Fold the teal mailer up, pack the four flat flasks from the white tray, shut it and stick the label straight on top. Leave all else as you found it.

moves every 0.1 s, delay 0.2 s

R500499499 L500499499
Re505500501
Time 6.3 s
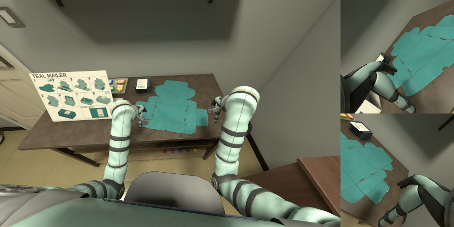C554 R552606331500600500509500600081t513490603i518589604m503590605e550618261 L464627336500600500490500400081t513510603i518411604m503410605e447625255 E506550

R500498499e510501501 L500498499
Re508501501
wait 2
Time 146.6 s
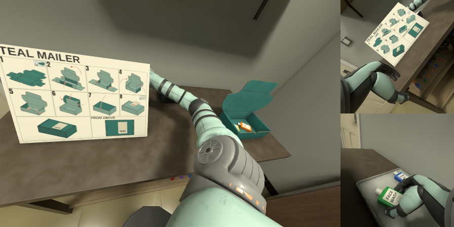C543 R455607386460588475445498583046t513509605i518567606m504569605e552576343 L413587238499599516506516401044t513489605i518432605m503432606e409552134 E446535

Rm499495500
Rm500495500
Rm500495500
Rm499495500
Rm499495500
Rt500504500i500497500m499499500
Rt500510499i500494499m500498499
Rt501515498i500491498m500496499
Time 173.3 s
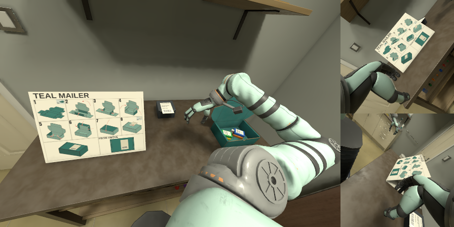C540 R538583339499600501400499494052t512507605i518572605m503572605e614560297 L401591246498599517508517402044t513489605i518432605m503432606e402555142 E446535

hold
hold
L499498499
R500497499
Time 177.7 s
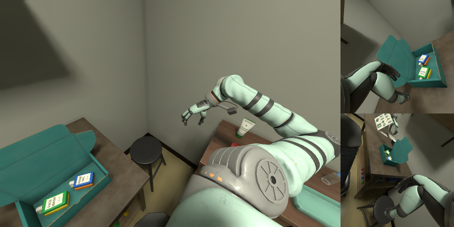C540 R535586341500600500400500494052t512507605i518572605m503572605e611559300 L397594248499599516508516402044t513489605i518432605m503432606e399557144 E446535

E501500
E517503
E545508
E579514
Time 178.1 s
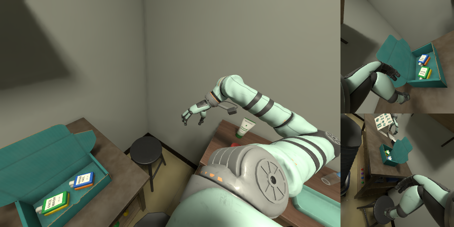C540 R535585341500600500400500494052t512507605i518572605m503572605e612559300 L398594248499599516508516402044t513489605i518432605m503432606e399557145 E446536

E609518
E628521
E633522
E623521
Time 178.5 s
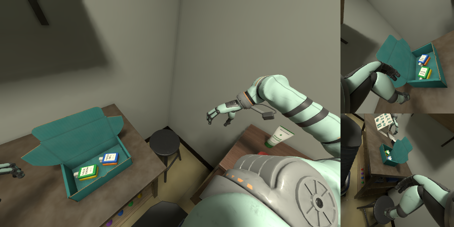C545 R572584323500600500404500529052t512507605i518572605m503572605e630557258 L411592284505599515473516405044t513489605i518432605m503432606e376555186 E466539

E599517
E565511
hold
hold
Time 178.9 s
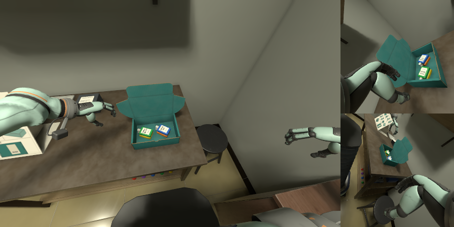C551 R607582282500600500428500569052t512507605i518572605m503572605e629555197 L446590320511599512433516428044t513489605i518432605m503432606e371553249 E493544

hold
hold
hold
hold
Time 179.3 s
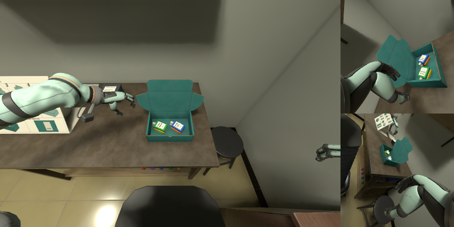C552 R613581270500600500437500577052t512507605i518572605m503572605e624555183 L456590326512599510425516436044t513489605i518432605m503432606e374553264 E500545

R495507512504496505500i500499500m500499500e505522511 L502497501502505501500t500502500i500499500m500499500
R489514526508492510500t501503500i500498500e509537524 L504496504504510501500t500503500i500497500m500497500e502502504
R485516533509490511500t501508500i500495500m500497500 L505496506504512502500e503505507
R482516534509489511500t500502500i500499500m500499500 L506497506504512502500
R479514535508489510500t500498500i500501500 L505497506504511502500
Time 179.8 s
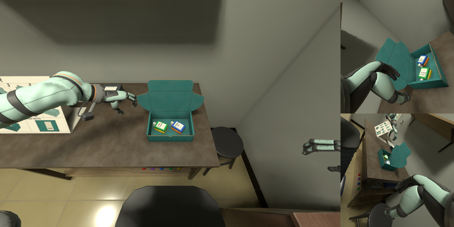C552 R608587280488599509430485570048t513510605i518569605m503570605e627567192 L458589329512598513417517447048t513491605i518430605m503430605e375554267 E500545

R475511537508488509500m500501500 L504495505504511502500
R471509537509487507500 L504496504504512501500
R469507536508486506500 L504496504504512501500
R467504535507486505500 L504496505504511502500
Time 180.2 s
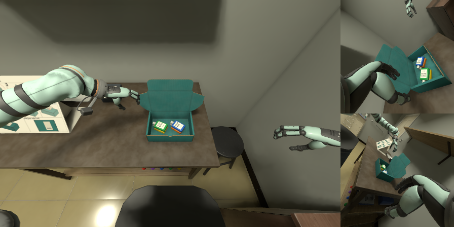C552 R598592294473595515422469555049t513509605i518570606m503570605e630573204 L460588331512598517409517461050t513491605i518429605m503430605e377556269 E500545

R465502534507486504500 L505496505504511502500
R462500533508486502500 L504496505504512502500
R461498531508486501500 L504496505504512501500
R460495529507485500500 L504496505505511501500
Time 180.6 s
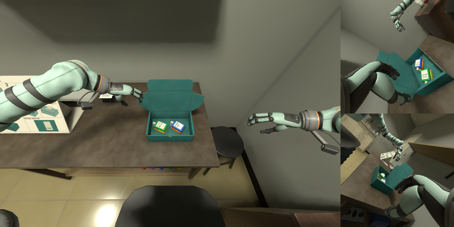C552 R583595310463591518415459533050t513508605i518570605m503570605e632579224 L462587333512597520404517479050t513492605i518429605m503430605e380558274 E500545

R459493528507485498500 L504496505505511502500
R459492526508485497500 L504496505504512502500
R459491524508485496500 L504496505504512502500
R460490522508485494500 L505496504504511502500
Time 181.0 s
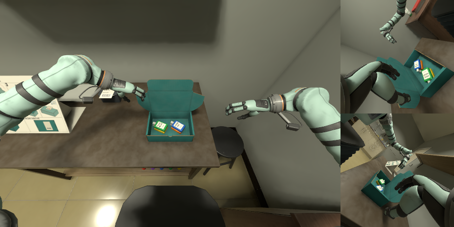C552 R563593325461590518409459505050t513508605i518570605m503570605e626583253 L465585336514596525401514501050t513492605i518429605m503430605e384560279 E500545

R462489519509486493500e475498546 L505496504504511502500
R465489517509487492500e474496542 L504496505504512501500
R468489516508488492500 L504497505504512501500
R471488515508489491500 L504496505505511502500
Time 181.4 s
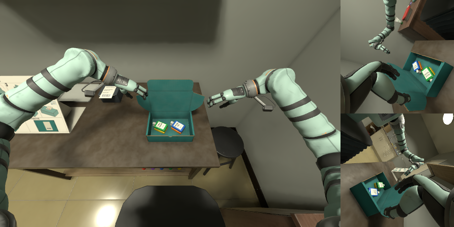C552 R546589334466592521407470480050t513508605i518570605m503570605e616581273 L467584339517595528403511520050t513492605i518429605m503430605e389562283 E500545

R474487514509489490500 L505496505505511502500
R476487513510489489500 L505496504504511502500
R479488512509491490500 L504496504504511502500
R488491507505495494500 L503497502
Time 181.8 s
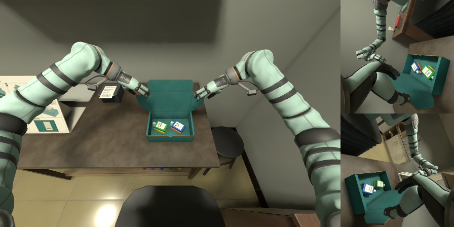C552 R536585340475593527408486463050t513508605i518570605m503570605e608576285 L469584342519593531407507535050t513492605i518429605m503430605e392562287 E500545

L501497500501502500500
R501498498501500500500
L501498498
hold
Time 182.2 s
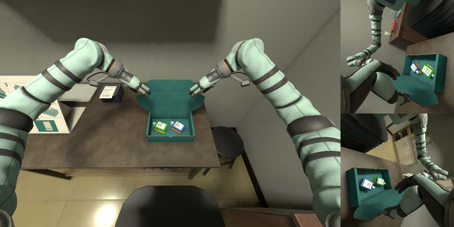C552 R532583343480593531410495456050t513508605i518570605m503570605e603571292 L470583343521593531410505543050t513492605i518429605m503430605e395561289 E500545

hold
R501503508499493499500 L499503508499507501500
R503508515498486499500 L498508515498513502500
R502517516498489499500 L500517516498510501500
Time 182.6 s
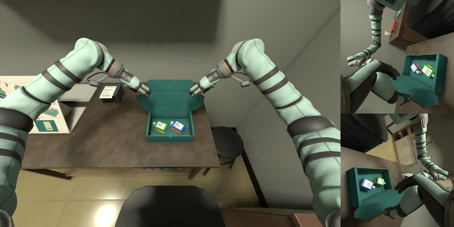C552 R532583344480593531411496454050t513508605i518570605m503571605e603572292 L470583343521593531411505545050t513492605i518429605m503430605e395561289 E500545

R500523512 L502524512
R498521503501506500500 L503520503501494500500
R497514496502514501500 L503514496502486500500
R497506493503517501500 L503506494503483500500
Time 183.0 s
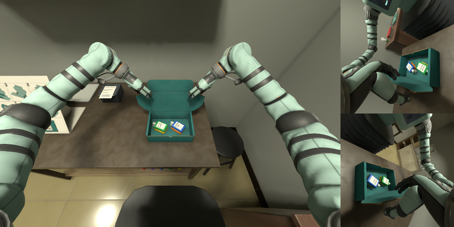C552 R532592350477594526417495445050t513508605i518570605m503570605e596572295 L470592349523594526416506554050t513492605i518429605m503430605e402564293 E500545

R496500494503517501500 L503501494503483499500
R496499495502518501500 L503499495502483499500
R497500495501518501500 L504499495501482499500
R496500495501517501500 L505499495502482499500
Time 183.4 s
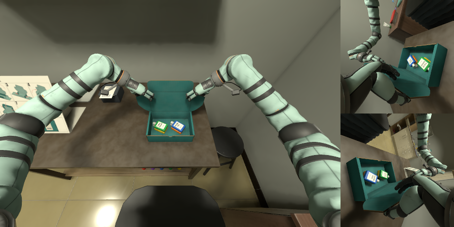C552 R531595349485592535404496471051t512507605i518570605m503571605e601579289 L471595348514592535404504528051t512492605i518429605m504430605e396568289 E500545

R496499495501517500500 L505499495502483500500m499499500
R495499494501518500500t502503500e501506495 L505499495501483500500t502498500
R494499494501518501500t503503500m500501501 L506499494500482499500t503497500m499498500
R493499495500518501500t503504500 L507499494500482499500
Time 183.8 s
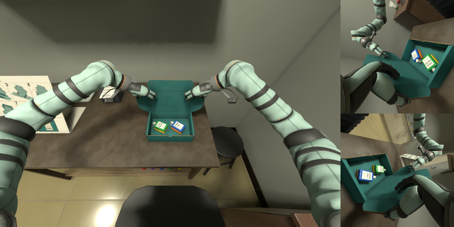C552 R529595347495592539400496498052t511506604i518570605m504570605e604581286 L473595346504592540400504501051t511494604i518429605m504431605e393567286 E500545

R492499495499517500500 L508498495499482500500t504497500m499497500
R489499495498517500500t504504500m499503501 L511498495499482500500t504497500
R486499495498517501500m499503500 L514499495499483499500t503497500
R480498495499514501500 L520498496499486499500t503497500
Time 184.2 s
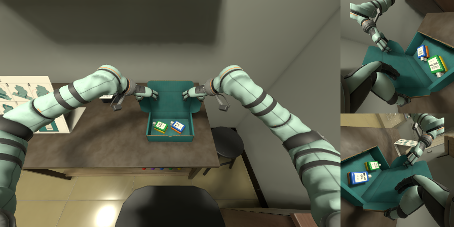C552 R526595345505592538403495524051t512507604i518570605m504570606e603582287 L476595344494592538404505474051t513493604i518429605m503430605e394566287 E500545

R476498496499510500500 L524498497499490500500m499497501
R484499498500506500500 L517498498499495500500t503496500
R494498498500502500500 L506499498500498500500
R498498498m500499500 Lt502496500
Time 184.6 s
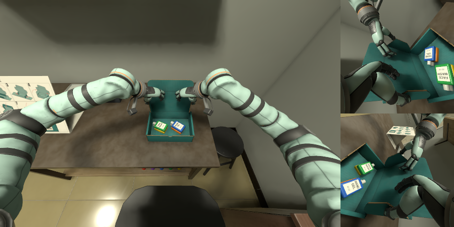C552 R519595344510593536408495539051t513507604i518570605m503572605e598582290 L484595343490593536409505460052t513493604i518429605m503429605e399567291 E500545

Rt502504501 L501498499m500499500
hold
Lm500500499
hold
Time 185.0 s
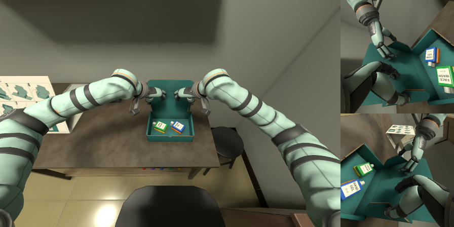C552 R518595343511593536408495540051t513507605i518570605m503571605e596582291 L484595343489593536409505459051t513492604i518429605m503428606e401567292 E500545

hold
R513499499501495500500t501500500i500504500m500503500 L489499500500507501500t501499501i500498500m500498500
R524499499502489500500t501497500i500506500m500505500 L478499501501515501500t501505501i500492500m501491500
R522499499502485499500t500496500e517502487 L480498501502517501500t500513500i500487500m501488500
